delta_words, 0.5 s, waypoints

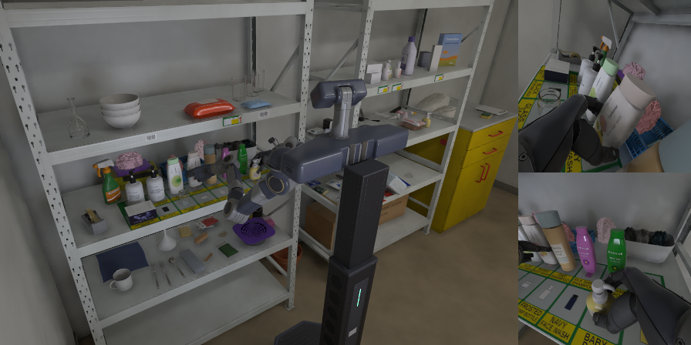R -18 868 1672, -51 77 -38, -58 2 81, 37, tips 15 20 124, 24 72 125, 6 72 126, -10 42 56, -22 42 51. L -329 854 1608, -47 53 70, 83 0 56, 64, tips 15 -7 124, 23 -86 125, 6 -86 125, -10 -43 56, -22 -42 51. Base. Camera 942, 0 47 88, 100 0 0

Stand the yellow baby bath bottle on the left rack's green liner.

R left 1 down 28 away 1 tipaway 0 close 15t502527493i499487497m500487496r500500501l500500500 L left 1 down 13 close 15t504458490i498522498m500520496r500500500l501500500 B500500500
